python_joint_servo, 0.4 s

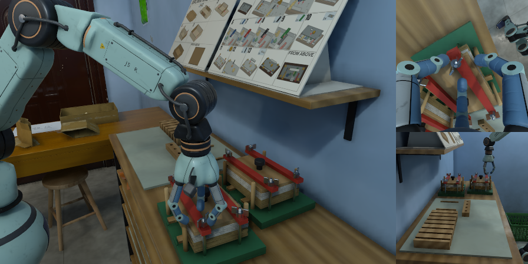R joints 60 33 84 8 58 -163, 277 -483 134, 0 0 -100, -17 99 0, 46, tips 0 -31 146, 27 15 146, -26 16 147. Torso joints 268. Base. Camera -61 -865 513, 63 69 -35, 73 -68 -4
arm.servo_j([1.039, 0.579, 1.474, 0.146, 1.019, -2.851])
arm.gripper.move(0.046)
arm.move_thumb(0.000, -0.031, 0.146)
arm.move_index(0.027, 0.015, 0.146)
arm.move_middle(-0.026, 0.016, 0.147)
torso.move(0.268)
base.move(0.000, 0.000, 0.000)

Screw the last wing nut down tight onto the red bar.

arm.servo_j([1.036, 0.504, 1.610, 0.152, 0.966, -2.689])
arm.move_thumb(0.000, -0.032, 0.146)
arm.move_middle(-0.026, 0.015, 0.146)
